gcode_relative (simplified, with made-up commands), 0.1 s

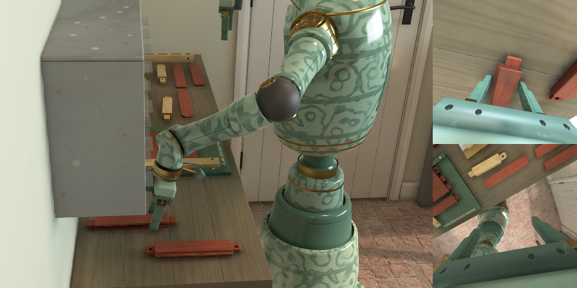R 334 -241 285, 0 0 -100, 0 -100 0, 110. L 409 487 14, 23 5 -97, -27 96 -2, 58. Base. Camera 102 1762 867, 11 -89 -44, -99 -14 4

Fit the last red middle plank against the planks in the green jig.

T2 G91 G1 X-0.5 Y0.1 Z-0.6 A-0.4 B-0.2 C0.0 S34.3
